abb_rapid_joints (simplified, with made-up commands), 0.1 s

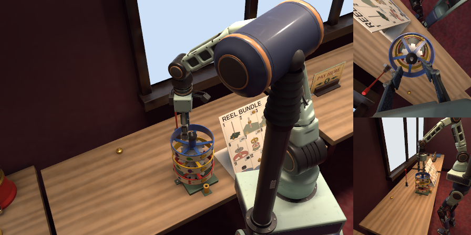R joints -20 18 28 114 -11 51 -25, 334 295 281, 0 1 -100, -98 20 0, 62. Torso joints 428. Base. Camera -551 376 1166, 73 -4 -68, -13 -99 -7
MoveAbsJ [-19.6,17.9,28.3,113.8,-10.5,50.6,-25.1], v10, fine, tool0;
g_MoveTo 62.2;
Set_torso [428.2];
Set_base [0.0,0.0,0.0];

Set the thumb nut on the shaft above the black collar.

MoveAbsJ [-23.4,23.7,27.5,106.7,-12.5,51.1,-20.6], v300, fine, tool0;
Set_base [0.0,-0.1,0.0];
